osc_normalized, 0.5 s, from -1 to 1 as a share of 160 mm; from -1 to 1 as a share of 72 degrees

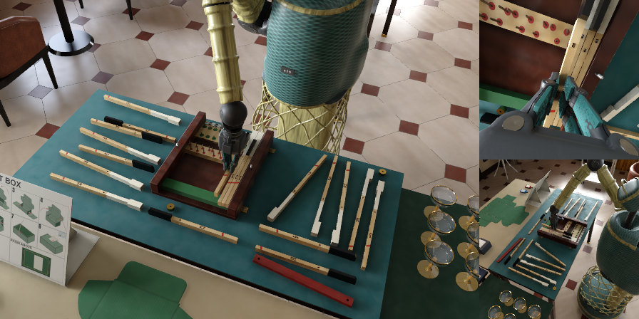R 656 12 903, 5 0 -100, -17 99 -1, 11. Base. Camera 1557 546 2050, -60 -33 -73, -50 86 2

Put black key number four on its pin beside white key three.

[-0.002, 0.001, -0.083, 0.000, 0.000, 0.000, 1.00, 0.000, 0.000, 0.000]
